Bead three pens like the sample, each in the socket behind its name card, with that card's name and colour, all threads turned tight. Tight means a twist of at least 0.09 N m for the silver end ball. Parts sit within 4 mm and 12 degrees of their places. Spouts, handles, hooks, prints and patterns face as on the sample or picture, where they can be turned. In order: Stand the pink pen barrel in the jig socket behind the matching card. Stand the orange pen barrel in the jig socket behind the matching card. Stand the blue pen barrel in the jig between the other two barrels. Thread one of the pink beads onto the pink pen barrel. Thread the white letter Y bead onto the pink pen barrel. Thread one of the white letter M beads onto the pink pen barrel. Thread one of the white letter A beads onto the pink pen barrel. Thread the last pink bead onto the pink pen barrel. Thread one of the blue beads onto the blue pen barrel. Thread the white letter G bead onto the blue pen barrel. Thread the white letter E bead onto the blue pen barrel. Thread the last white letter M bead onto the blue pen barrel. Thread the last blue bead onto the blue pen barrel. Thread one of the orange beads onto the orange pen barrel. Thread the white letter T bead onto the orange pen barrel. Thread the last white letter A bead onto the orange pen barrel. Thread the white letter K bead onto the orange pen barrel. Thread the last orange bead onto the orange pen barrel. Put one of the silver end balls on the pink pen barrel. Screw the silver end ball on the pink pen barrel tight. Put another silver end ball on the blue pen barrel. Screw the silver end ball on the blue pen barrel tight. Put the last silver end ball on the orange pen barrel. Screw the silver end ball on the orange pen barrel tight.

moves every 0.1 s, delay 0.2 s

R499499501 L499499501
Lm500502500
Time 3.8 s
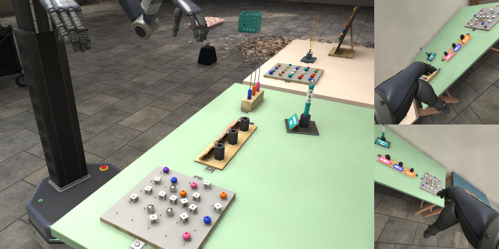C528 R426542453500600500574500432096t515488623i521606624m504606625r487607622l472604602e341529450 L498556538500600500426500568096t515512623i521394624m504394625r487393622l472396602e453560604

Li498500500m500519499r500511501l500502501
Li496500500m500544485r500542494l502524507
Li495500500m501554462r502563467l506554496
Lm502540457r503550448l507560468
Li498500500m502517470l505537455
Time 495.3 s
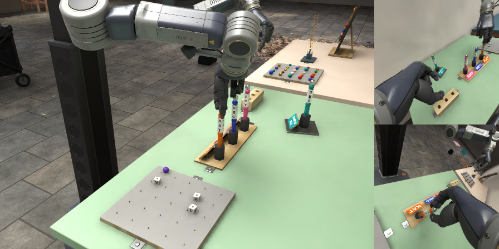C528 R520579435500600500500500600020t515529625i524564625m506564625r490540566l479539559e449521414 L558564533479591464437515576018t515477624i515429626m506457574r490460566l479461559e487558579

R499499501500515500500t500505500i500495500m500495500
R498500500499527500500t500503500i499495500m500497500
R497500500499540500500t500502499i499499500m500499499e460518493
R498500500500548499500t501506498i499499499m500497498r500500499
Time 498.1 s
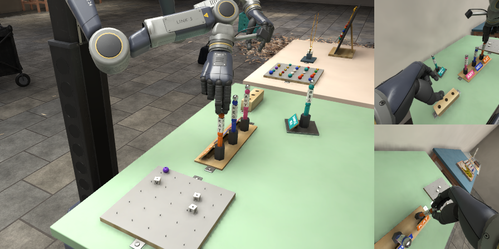C528 R521579435500600500486500401006t511536624i523556625m506559626r490543556l478542551e452544440 L558565534479591464436515576018t515477624i515429626m506457574r490460566l479461559e487558579

R498500499500464500500t501497500i500505500m500504500
R498500500501456500500t502494500i500508501m500506500r500499502l500499501e463508483
R498500500501453500500t503495500i500505501m500504500r500497503l501498505
R498500500500453500500t503497500r500498506l500499503e460504484
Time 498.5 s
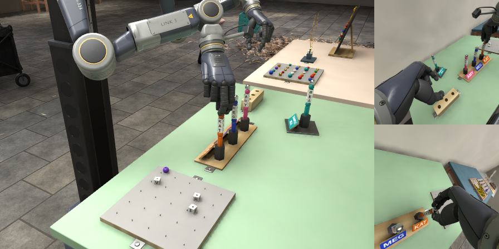C528 R521579435499600500528500404013t511532625i524560624m506562626r490543556l478542551e444546435 L558565533479591464437515576018t515477624i515429626m506457574r490460566l479461559e487558579

R498499501500453499500i500501500m500500499r500499504l501498503
R498499500500452500500t501500500r500500503l501498503e467494482
R499499500500452500500r500500502
R499500499501453500500r500500502l500500502
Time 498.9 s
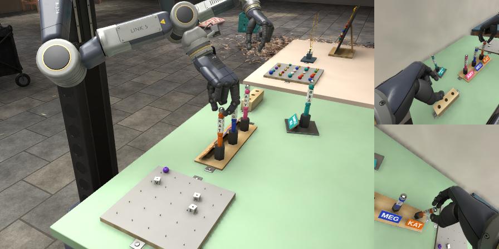C528 R520579435500600500584500445021t514528624i524564625m506565625r490540562l479539555e427548428 L558565533479591464436515576018t515477624i515429626m506457574r490460566l479461559e487558579

R499500499501453500500t501501500r500500502l500500502e491474471
R499499499501452500500r500500502
R499499499501452500500r500500502
R500499499501453500500l500501501
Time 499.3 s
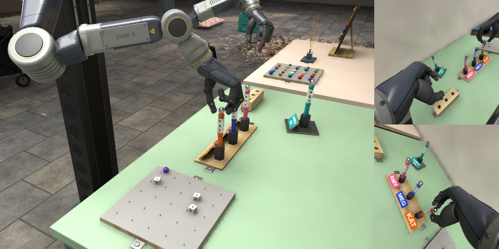C528 R520579435499600499599501513021t515529625i524564625m506565625r490540564l479539558e419541418 L558564533479591464437515576018t515477624i515429626m506457574r490460566l479461559e487558579

R500498500500453500500
R500498500500452499500
R500499500501452500500
R500499501501453500500
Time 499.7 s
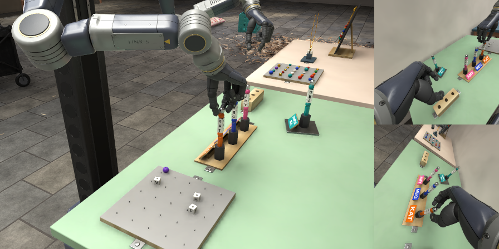C528 R520579434499600499567501575020t515529624i524564625m506565625r490540566l479539560e427531411 L558564533479591464437515576018t515477624i515429626m506457574r490460566l479461559e487558579

R500498501500460499500
R499499501500469499500e533483507
R499499501500483500500
R499499500500494500500
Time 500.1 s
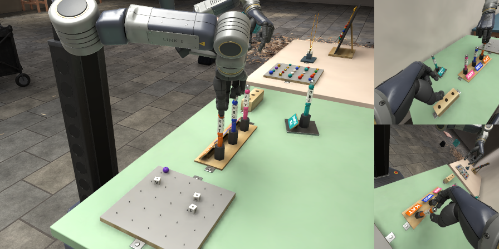C528 R521579435500600500509500600020t515529624i524564625m506565625r490540566l479539560e444523413 L558565533479591464437515576018t515477624i515429626m506457574r490460566l479461559e487558579

hold
hold
R499500500499502500500t500505500i500496500m500496500
R499500500499503500500
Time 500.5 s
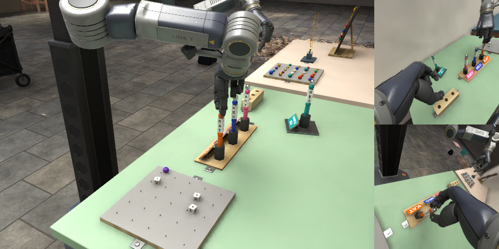C528 R521579435500600500499500600020t515529624i524564625m506565625r490540566l479539560e449520414 L558564533479591464437515576018t515477624i515429626m506457574r490460566l479461559e487558579

R498500500500503500500t500505500i500495500m500496500
R498499500500504500500t500505500i500495500m500496500
R498499501500514500500t500505500i500495500m500496500
R498500501500527500500t500500499i500500499m500496500
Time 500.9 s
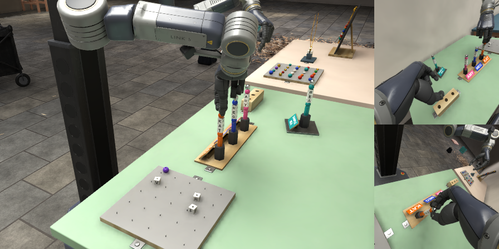C528 R521579435500600500503500600011t515534625i524560625m506560625r490540566l479539560e448521413 L558565533479591464437515576018t515477624i515429626m506457574r490460566l479461559e487558579

R498500500500539500500t500503499i500498499m500499500e462517493
R498500500500547500500t501508498i499497499m500499499r500500499l500500499
R498499500500550499500t502511497i499495499m500497498r500500497l500500497
R499499501500549499500m500495498l501500497e463516503
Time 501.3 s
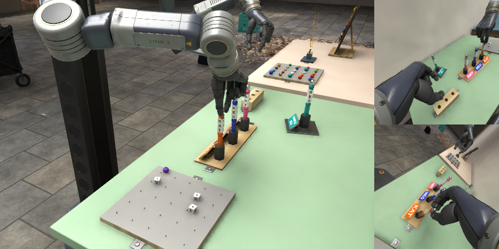C528 R520579435499600499546501589008t514535624i524558625m506558626r490540566l479539560e437526411 L558565533479591464437515576018t515477624i515429626m506457574r490460566l479461559e487558579

R499500501500548500500t504508498i499495499m500494497r500500497
R499500500500546500500t505506498i499496499r500500497l501501498
R500499500500546500500t507506498r500500497l500500498
R500499500500547500500t507507498r500500497l500500498
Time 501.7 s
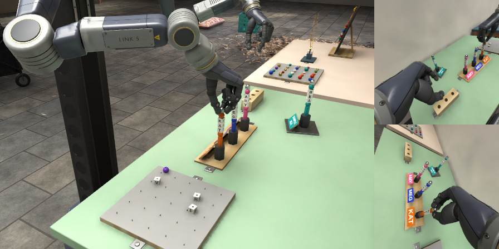C528 R520579435499600500593501536006t511537624i524557625m507560626r490540562l479539557e421533412 L558564534479591464436515576018t515477624i515429626m506457574r490460566l479461559e487558579

R500499499499548499500i499498499l500500498
R500499498499550499500t507506499i499501500r500501498l500501498
R500499498499549500500t508507498e527513521
R500499498499541500500t507506499r499502499l500501499
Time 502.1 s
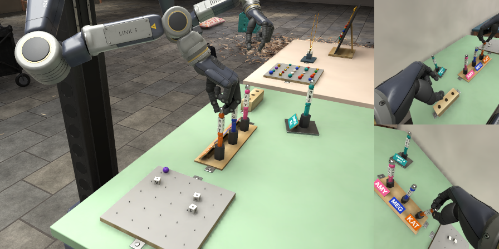C528 R520579436500600500595500468005t510537624i524554624m507560625r491540559l479540554e420543421 L558565534479591464437515576018t515477624i515429626m506457574r490460566l479461559e487558579

R499499498499528500500t506507499i499498500
R499499499499514500500m499495498
Rt506508498m499494498
Rt507509497r500501499
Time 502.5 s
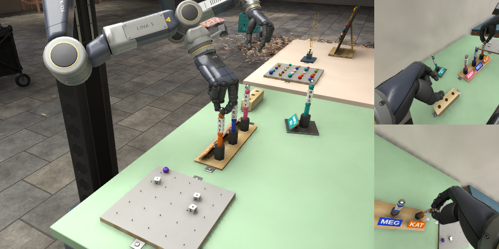C528 R520579436500600500566500425006t513536625i523556625m507559625r490542558l478541553e430547428 L559565534479591464437515576018t515477624i515429626m506457574r490460566l479461559e487558579

Rt508510497i500499499m500494497l500500499
R498500498500500500500t508515495i499496498m500491496
R498500498500501500500t509522492i498492497m499488494
R499499498500502500500t509523491i498492497m499487494
R499499498500503500500i498491497r500501499
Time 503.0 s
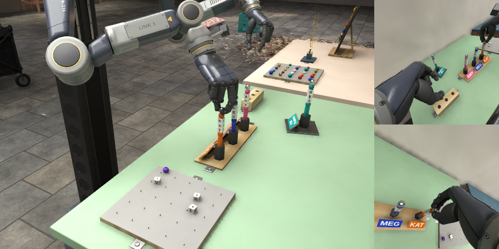C528 R520579436500600499565500424005t513537624i524555625m507559625r490542557l478541552e431547429 L558565534479591464437515576018t515477624i515429626m506457574r490460566l479461559e487558579

R499499498500503500500t510523491l500501499
R499499498500503500500m499487493
R499499498500504500500
R499499498500509499500
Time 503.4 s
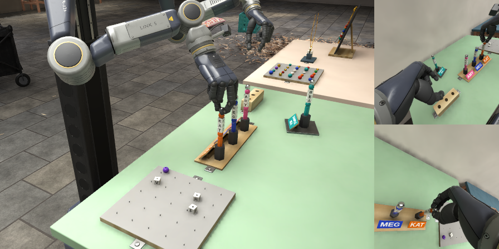C528 R520579436500600500562500421004t512538624i524555625m506558625r490543556l478541551e432547429 L558565534479591464437515576018t515477624i515429626m506457574r490460566l479461559e487558579

R499499498500512499500
R499499498500513500500
R500499498500514500500t512523490i497492496
R500499498500514500500t506522491m500490496e514495501
